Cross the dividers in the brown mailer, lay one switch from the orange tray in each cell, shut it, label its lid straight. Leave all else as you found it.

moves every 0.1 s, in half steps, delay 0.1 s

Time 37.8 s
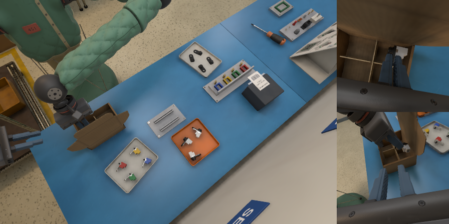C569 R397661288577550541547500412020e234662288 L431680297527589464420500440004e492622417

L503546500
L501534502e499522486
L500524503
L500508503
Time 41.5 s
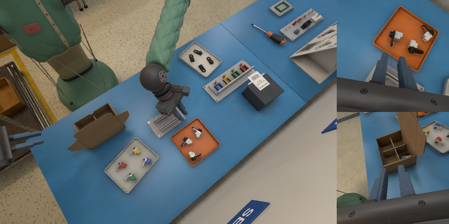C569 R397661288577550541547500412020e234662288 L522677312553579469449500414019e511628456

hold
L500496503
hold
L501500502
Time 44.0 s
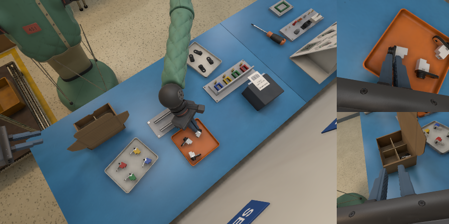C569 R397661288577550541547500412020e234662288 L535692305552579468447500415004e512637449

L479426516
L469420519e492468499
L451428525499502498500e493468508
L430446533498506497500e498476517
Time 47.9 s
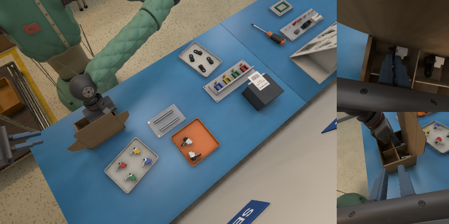C569 R397661288577550541547500412020e234662288 L447693307526590465420500440004e502629431

hold
hold
hold
L499482506
L494458512
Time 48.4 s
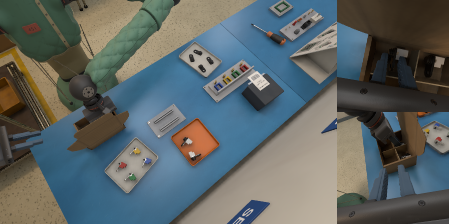C569 R397661288577550541547500412020e234662288 L447693307526590465420500440019e502628431

L488436521e494472505
L482422529501500502500e493464510
L487418532498506501500e498470521
L502426536494514499500
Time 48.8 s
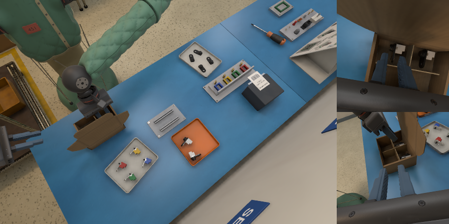C569 R397661288577550541547500412020e234662288 L445681310526590466420500440019e502622434

L525446533490522497500
L551472524486528495500
L563492517485532496500
L565496513484534495500
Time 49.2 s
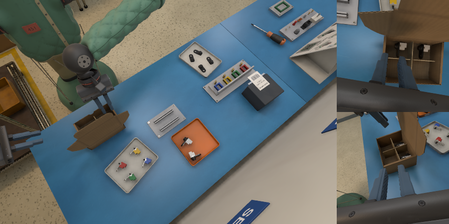C569 R397661288577550541547500412020e234662288 L449670316522587456412498453019e506621447

L564496512484534495500e530544570
L565494513484534495500e527546569
L566494511485534496500e525548566
L570498507486534498500e519546556
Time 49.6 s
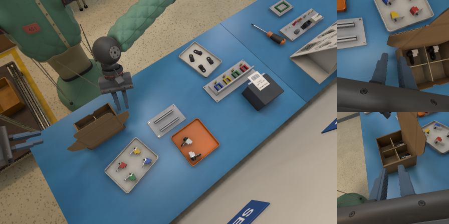C569 R397661288577550541547500412020e234662288 L465669319510580440402498480019e515633468

L574502502488536497500e517550545
L578500496490536497500e513548530
L579504488495536496500e509544508
L584506479498536497500e506540488
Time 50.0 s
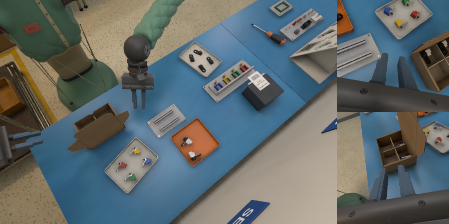C569 R397661288577550541547500412020e234662288 L481670318495575434400499507019e518642476

L587508469500538497500
L589510462504536495500
L586514458508534494500
L587512456509534496500
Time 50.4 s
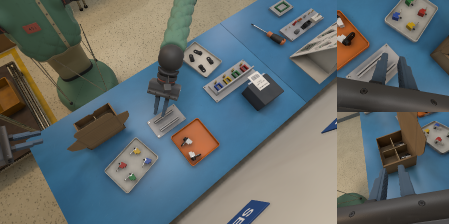C569 R397661288577550541547500412020e234662288 L501673311479577439406501533019e518648468

L586512455509534496500
L586512458508532494500
L577510462508528494500e473506395
L561508471506522495500
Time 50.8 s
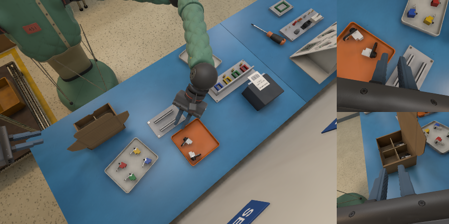C569 R397661288577550541547500412020e234662288 L520676301468581451417500556019e514651449

L541502481503516498500
L518500494
hold
hold
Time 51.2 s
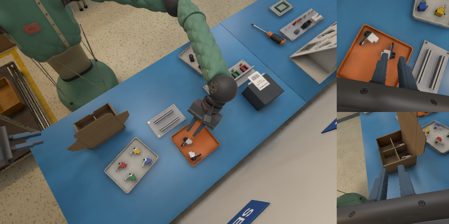C569 R397661288577550541547500412020e234662288 L527677297464583457423499564019e512651442

hold
L489520488502500499500
L476542475
L473554471
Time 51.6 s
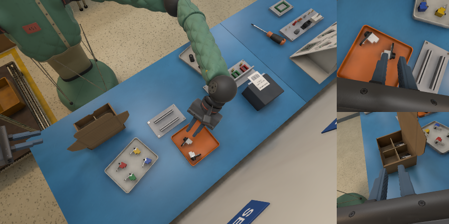C569 R397661288577550541547500412020e233662288 L525680295464583457423500564019e511653439

L475554474499500498500
L481548482
L487536490
L492520496
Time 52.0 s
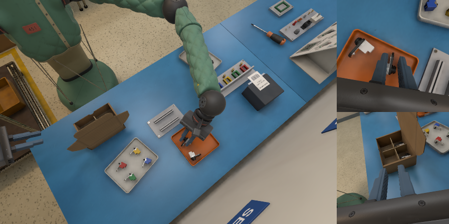C569 R397661288577550541547500412020e234662288 L521692290465583457423500564019e510658437

hold
hold
hold
L500496503500500500480
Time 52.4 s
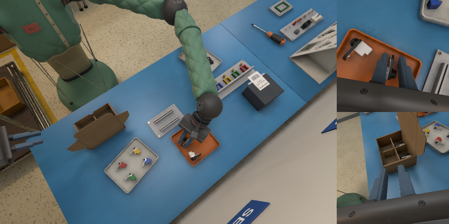C569 R397661288577550541547500412020e234662288 L520694289465583457423500564019e510658436

hold
hold
hold
L501492504
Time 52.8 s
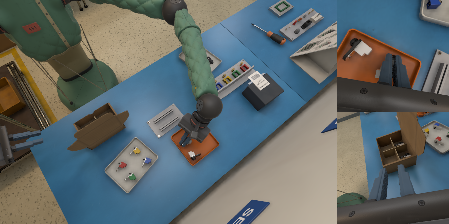C569 R397661288577550541547500412020e234662288 L520694289465583457423500564004e510658436

L505470506
L507442512
L504422519e492468493
L495414526498496501500
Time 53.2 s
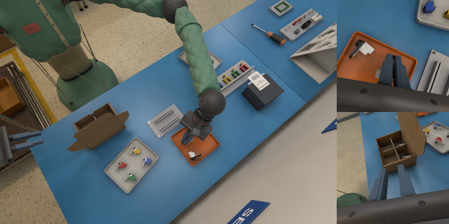C569 R397661288577550541547500412020e234662288 L521686290465583457423500563004e510656437

L468428537496488501500
L439452546494478502500
L421474552492474503500
L411484552491474504500
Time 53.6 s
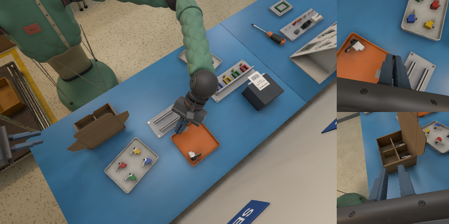C569 R397661288577550541547500412020e234663288 L510673299471581449414502552004e514648453

L409490552492472506500e514492562
L409492552494472505500e509484556
L409492552492472503500e507486552
L409494552491472504500e504484545
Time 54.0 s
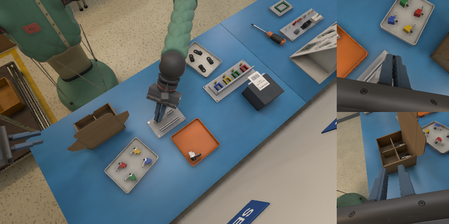C569 R397661288577550541547500412020e234662288 L492671309480578440406502535004e517645465

L406492548492472503500
L407492543495470504500
L407494533498468504500
L406496521501464504500
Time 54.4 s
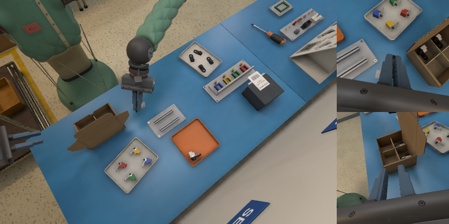C569 R397661288577550541547500412020e234662288 L472670318492574433401501513004e517639474

L409500506502464503500
L414502495505464504500e478460421
L421504485508462504500
L425504477510462503500
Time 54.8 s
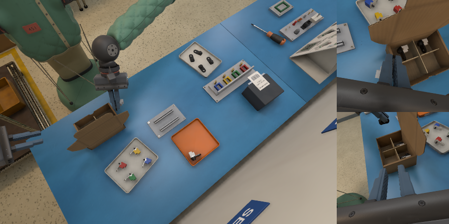C569 R397661288577550541547500412020e234662288 L453671318508576435401499486004e514632465

L428506471510464503500
L430506470511464504500e452464386
L431504469511464504500
L431504469511466504500
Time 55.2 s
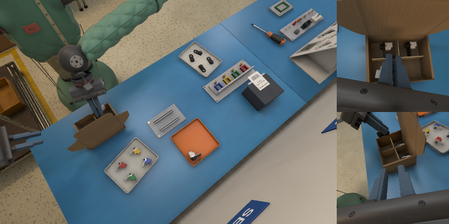C569 R397661288577550541547500412020e234662288 L437673312523581445409498460004e505623443

L440506470510470503500
L452504476508474501500
L473500491
L493496500501496502500
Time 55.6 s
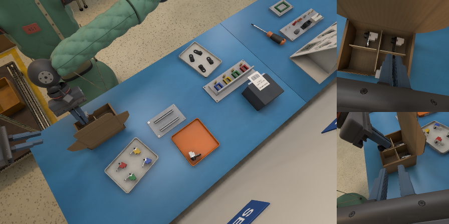C569 R397661288577550541547500412020e234662288 L425674305532585457419501441004e493617421

L501496504
hold
L498502501
L500520500e498512487
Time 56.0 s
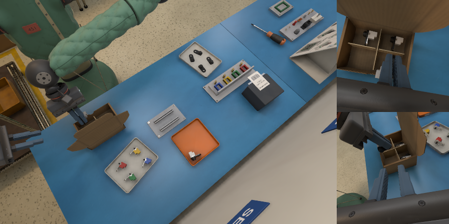C569 R397661288577550541547500412020e234662288 L425674305531585457420500441004e493617421

L503540498
L503550498
L503554498
L503552498
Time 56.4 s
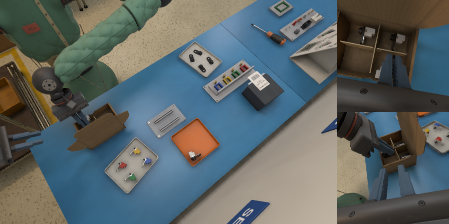C569 R397661288577550541547500412020e234662288 L425683304531585458419500441004e493620420

L502546499
L501536502e499524486
L501522502
L504510499
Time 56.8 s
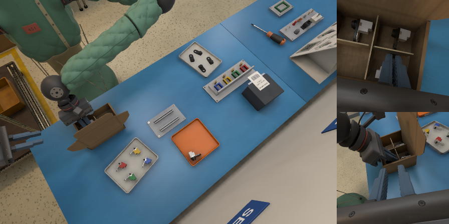C569 R397661288577550541547500412020e234662288 L426694303531585458419500441004e494626417

L506502495
L505498496
hold
L501498502
